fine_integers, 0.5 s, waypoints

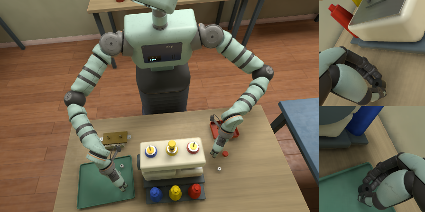R 643 -234 38, 0 -1 -100, 87 50 0, 13, tips 13 27 105, 20 53 105, 5 52 105. L 534 208 34, 0 0 -100, -86 50 0, 13, tips 13 -25 104, 20 -51 106, 6 -52 105. Base. Camera 817 -31 903, -55 -1 -83, 7 100 -6
64309,-23430,3847,15665,27177,-62,1270,1288,2719,10473,1998,5285,10524,492,5212,10512,53407,20805,3439,15638,-27213,-44,1306,1270,-2547,10449,1987,-5069,10554,576,-5157,10544,0,0,0

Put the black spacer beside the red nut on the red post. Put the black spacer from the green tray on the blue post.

63766,-22396,14397,15668,27191,-60,0,1373,3405,10284,1994,4884,10423,481,4995,10419,53740,19735,14598,15626,-27217,-51,0,1354,-3158,10284,1948,-4623,10441,525,-4896,10421,-5,11,-1
